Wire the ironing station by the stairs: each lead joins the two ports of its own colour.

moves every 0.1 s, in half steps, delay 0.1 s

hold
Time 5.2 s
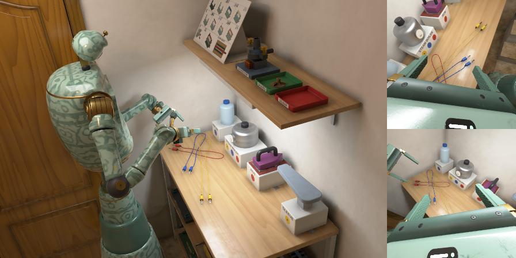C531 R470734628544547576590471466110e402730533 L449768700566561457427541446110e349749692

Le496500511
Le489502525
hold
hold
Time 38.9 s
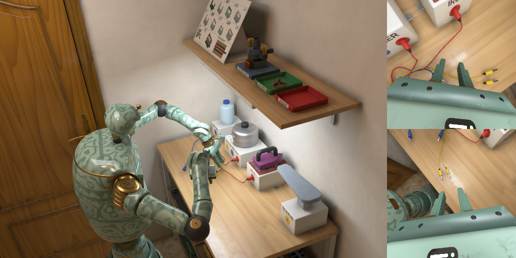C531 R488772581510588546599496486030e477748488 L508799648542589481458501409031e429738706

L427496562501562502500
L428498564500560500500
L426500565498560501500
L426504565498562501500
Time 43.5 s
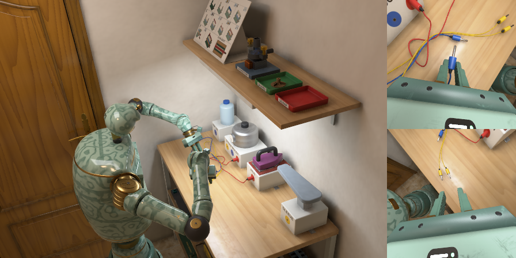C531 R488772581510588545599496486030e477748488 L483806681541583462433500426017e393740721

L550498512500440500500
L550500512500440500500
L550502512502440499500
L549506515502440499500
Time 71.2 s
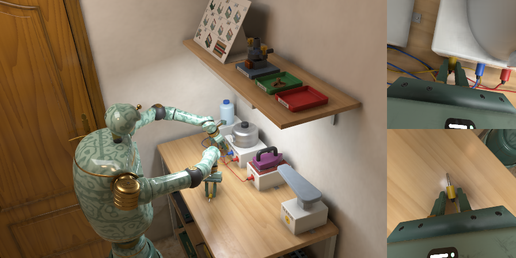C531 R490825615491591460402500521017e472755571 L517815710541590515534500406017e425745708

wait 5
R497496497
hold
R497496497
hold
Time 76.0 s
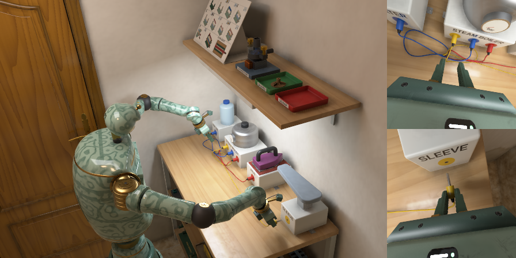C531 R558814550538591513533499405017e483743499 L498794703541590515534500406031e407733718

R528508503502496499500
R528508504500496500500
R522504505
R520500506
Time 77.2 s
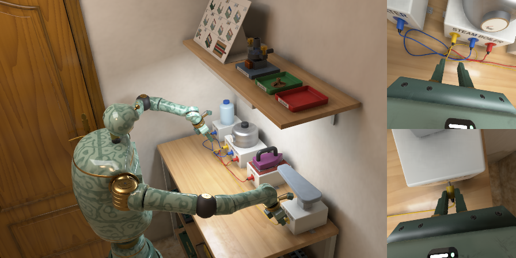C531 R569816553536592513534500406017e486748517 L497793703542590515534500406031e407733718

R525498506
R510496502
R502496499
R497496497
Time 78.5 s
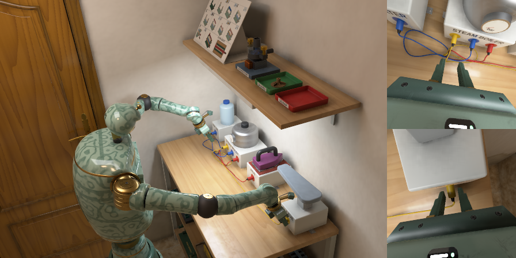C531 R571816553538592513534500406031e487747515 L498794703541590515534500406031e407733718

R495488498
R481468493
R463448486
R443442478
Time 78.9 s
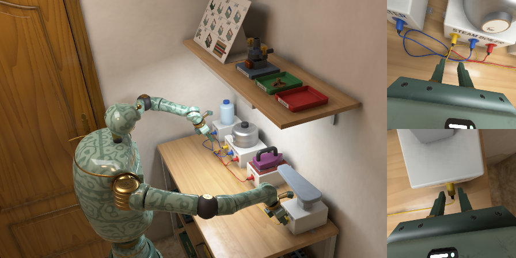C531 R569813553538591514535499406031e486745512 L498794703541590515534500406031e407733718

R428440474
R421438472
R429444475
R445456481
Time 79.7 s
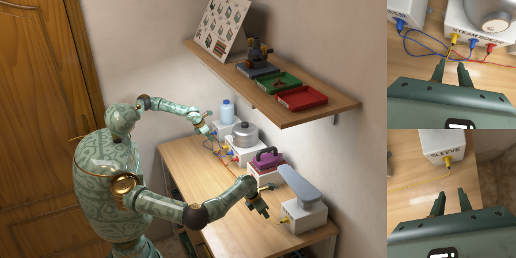C531 R548794546538591514535500406031e477732486 L498794703541590515534500406031e407733718

hold
R499500498
hold
hold
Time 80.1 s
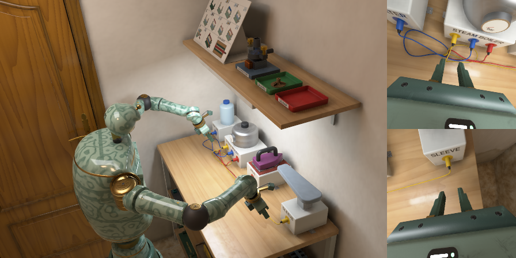C531 R548794546538591514535500406031e477732486 L498794703541590515534500406031e407733718

hold
hold
hold
hold
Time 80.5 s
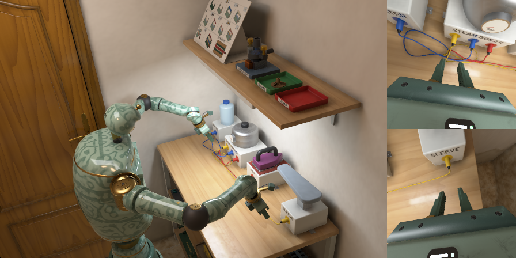C531 R548795545538591514535500406031e477732486 L498794703541590515534500406031e407733718

hold
hold
hold
hold
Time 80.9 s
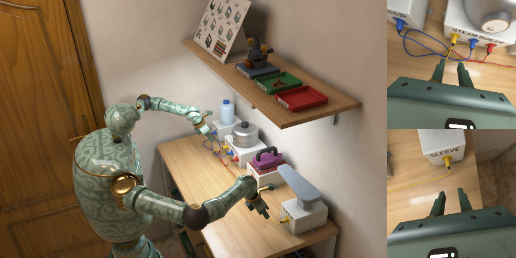C531 R548795545538591514535500406031e477732486 L498794703541590515534500406031e407733718

done
